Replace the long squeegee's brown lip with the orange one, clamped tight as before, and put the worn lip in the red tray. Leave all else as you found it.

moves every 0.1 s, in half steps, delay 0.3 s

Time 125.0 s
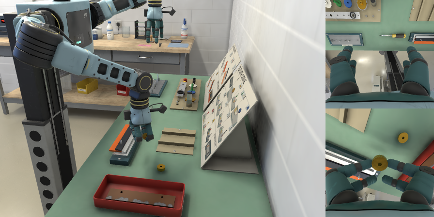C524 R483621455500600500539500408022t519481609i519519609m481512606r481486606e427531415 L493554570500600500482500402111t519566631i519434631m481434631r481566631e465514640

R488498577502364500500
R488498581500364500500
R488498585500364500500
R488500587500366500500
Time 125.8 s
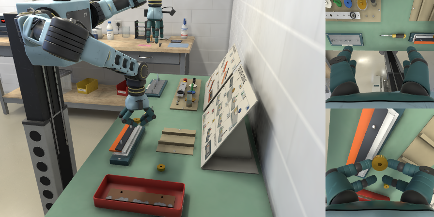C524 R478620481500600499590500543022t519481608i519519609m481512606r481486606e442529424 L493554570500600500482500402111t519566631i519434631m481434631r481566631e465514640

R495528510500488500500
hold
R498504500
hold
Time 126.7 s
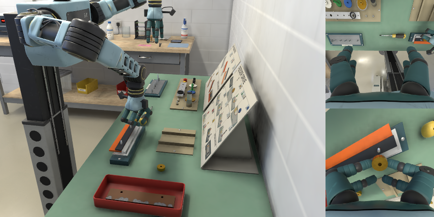C524 R476626491500600500559500581022t519481608i519519609m481512606r481486606e449532432 L493554570500600500482500402111t519566631i519434631m481434631r481566631e465514640

R481508509
R488508505502500500500
R492510503
R496510500
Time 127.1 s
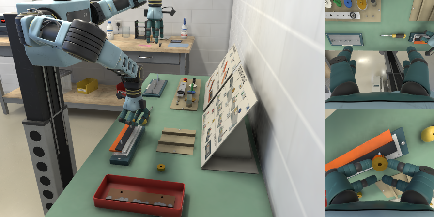C524 R474627492500600500559500581022t519481608i519519609m481512606r481486606e450532432 L493554570500600500482500402111t519566631i519434631m481434631r481566631e465514640

R498510500
R498506500
hold
hold
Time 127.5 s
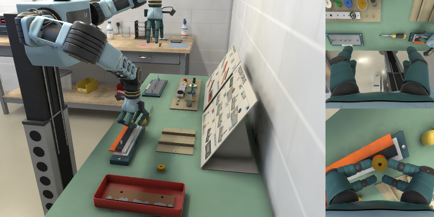C524 R473629493500600501559500581022t519481608i519519609m481512606r481486606e450533432 L493554570500600500482500402111t519566631i519434631m481434631r481566631e465514640

hold
R498502498
R498506498t500503499i500493496
R498508500
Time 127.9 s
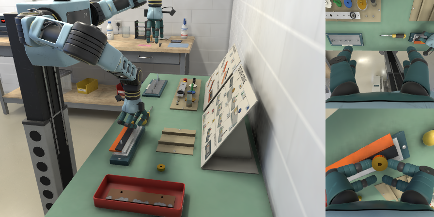C524 R473630493500600501559500581022t519481608i519519609m481512606r481486606e450534432 L493554570500600500482500402111t519566631i519434631m481434631r481566631e465514640

R498508500500502500500
R498506498500512500500
R494504496500530500500
R488500493500570500500
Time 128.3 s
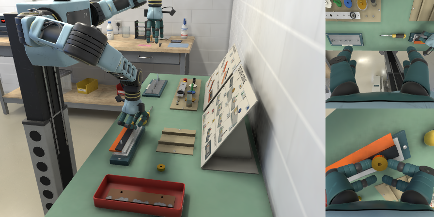C524 R473631493500600501559500581022t519481609i519519609m481512606r481486606e450534432 L493554570500600500482500402111t519566631i519434631m481434631r481566631e465514640

R483500491500610500500
R477500490500636500500
R474500494500648500500e481522485
R474500500498650500500
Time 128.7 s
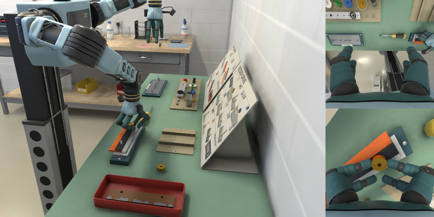C524 R472631492500600501577500563022t519481609i519519609m481512606r481486606e449535432 L493554570500600500482500402111t519566631i519434631m481434631r481566631e465514640

R474500504500652500500
R475500510500652500500
R479500514500652500500
R483500519500650500500
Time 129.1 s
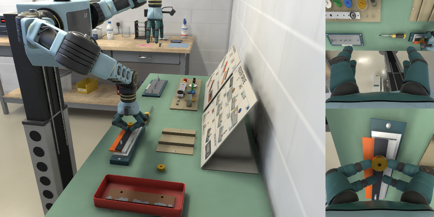C524 R468631491500600500598500483022t519481609i519519609m481512606r481486606e446539428 L493554570500600500482500402111t519566631i519434631m481434631r481566631e465514640

R486500521500650500500e496532506
R492500523500652500500e499530510
R498500526500652502500
R502500524500652502500
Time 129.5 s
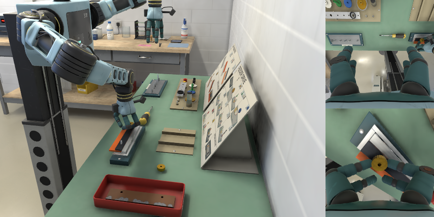C524 R465631494500600501548500412022t519481609i519519609m481512606r481486606e443545427 L493554570500600500482500402111t519566631i519434631m481434631r481566631e465514640

R508500523500652500500
R513500519500652500500
R515500515500650500500
R519500509500650500500e497528512
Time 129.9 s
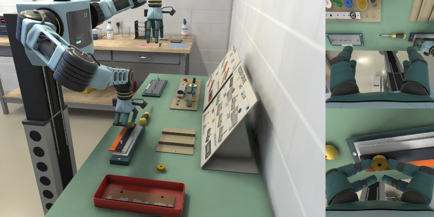C524 R465631498500600500461500408022t519481609i519519609m481512606r481486606e443550429 L493554570500600500482500402111t519566631i519434631m481434631r481566631e465514640

R522500506500650500500
R522500500500652500500
R521500493500652500500
R519500487500652500500
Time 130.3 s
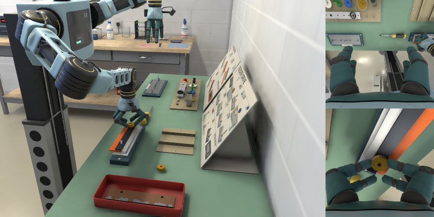C524 R468631501500600500404500473022t519480609i519519609m481512606r481486606e442557431 L493554570500600500482500402111t519566631i519434631m481434631r481566631e465514640

R517500483500652500500e484522501
R513500481500650500500
R510500479500644500500t500503499i500496498
R503502482500614500500t500501499i500499499
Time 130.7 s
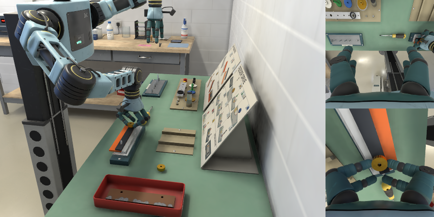C524 R472631500500600500419500559022t519480609i519519609m481512606r481486606e440562432 L493554570500600500482500402111t519566631i519434631m481434631r481566631e465514640

R499500486500576500500t500499500i500501500m500501500r500499500
R498500494500538500500t500496500i500503500m500503500r500497500
R498500498t500495500i500504500m500505500r500495500
hold
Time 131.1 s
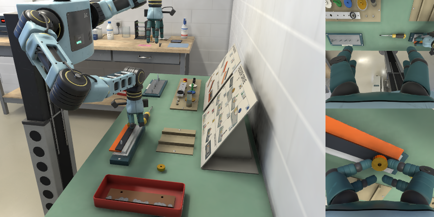C524 R474631497500600500484500599023t519480609i519520609m481512606r481486606e436565431 L493554570500600500482500402111t519566631i519434631m481434631r481566631e465514640

Rt500499500m500506501r500495501
Ri500501500m500506502r500495502
Rm500506502
R498498500500494500500r500497502
